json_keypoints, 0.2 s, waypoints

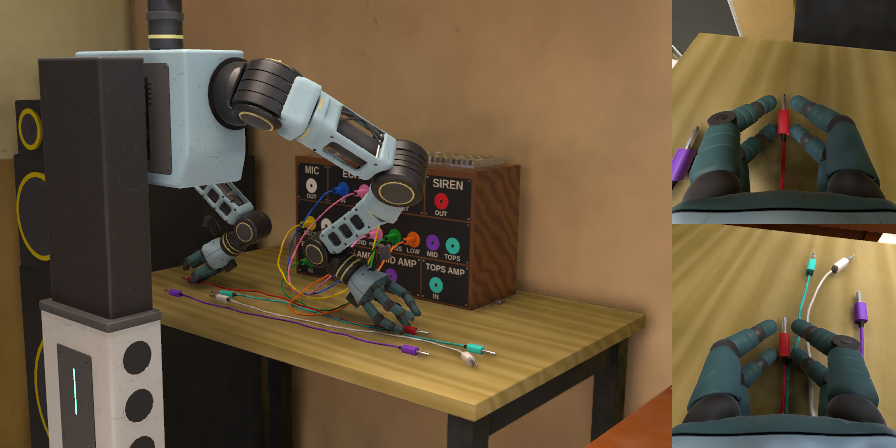R 392 -284 28, 20 -79 -57, -97 -24 0, 14, tips 19 -15 131, 19 15 131, -19 15 131, -19 -16 131. L 373 336 29, -11 81 -57, 99 14 0, 13, tips 19 14 132, 19 -15 131, -19 -15 131, -19 15 131. Base. Camera -915 -1268 511, 73 66 -18, 67 -75 0
{"right": {"points": [368.3, -189.1, 97.2, 408.5, -280.4, 28.3, 375.7, -288.6, 28.3], "thumb": [18.6, -14.6, 130.9], "index": [18.6, 15.4, 131.3], "middle": [-18.6, 15.3, 131.0], "ring": [-18.6, -16.1, 130.9]}, "left": {"points": [386.4, 238.4, 97.4, 389.5, 338.1, 28.7, 356.7, 333.6, 28.6], "thumb": [18.6, 13.8, 131.6], "index": [18.6, -15.4, 131.2], "middle": [-18.6, -15.3, 131.2], "ring": [-18.6, 15.2, 131.3]}, "base": [0.0, 0.0, 0.000]}

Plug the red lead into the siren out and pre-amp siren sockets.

{"right": {"points": [368.4, -189.8, 97.2, 404.1, -282.2, 28.4, 380.4, -288.1, 28.3], "thumb": [18.6, -9.5, 130.9], "index": [18.6, 11.1, 131.3], "middle": [-18.6, 10.3, 131.0], "ring": [-18.6, -12.0, 130.9]}, "left": {"points": [386.3, 238.7, 97.2, 384.3, 337.7, 28.5, 361.6, 334.6, 28.4], "thumb": [18.5, 7.7, 131.6], "index": [18.6, -10.3, 131.2], "middle": [-18.6, -10.3, 131.2], "ring": [-18.6, 9.6, 131.3]}}
